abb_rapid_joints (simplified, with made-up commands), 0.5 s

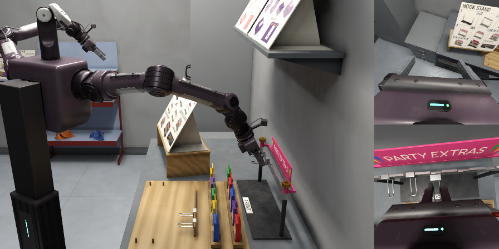R joints 27 105 -58 75 -40 -1 133, 350 -796 205, 27 -45 -85, -86 -51 0, 18. L joints 143 58 -121 97 -54 31 97, 587 220 510, 48 -50 -72, -72 -69 0, 110. Torso joints 850. Base. Camera -929 -1208 827, 81 48 -33, 51 -86 0
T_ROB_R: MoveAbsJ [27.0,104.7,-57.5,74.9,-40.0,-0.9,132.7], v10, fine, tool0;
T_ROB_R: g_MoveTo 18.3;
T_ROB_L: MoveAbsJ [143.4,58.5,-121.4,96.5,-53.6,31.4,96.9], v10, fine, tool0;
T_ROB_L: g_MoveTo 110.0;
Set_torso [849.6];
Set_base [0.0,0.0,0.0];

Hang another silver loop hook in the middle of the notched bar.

T_ROB_R: MoveAbsJ [26.4,101.9,-55.0,70.3,-42.0,0.1,129.8], v40, fine, tool0;
T_ROB_R: g_MoveTo 10.3;
T_ROB_L: MoveAbsJ [143.3,58.4,-121.4,96.5,-53.6,31.4,96.9], v10, fine, tool0;
Set_base [0.1,0.1,0.0];
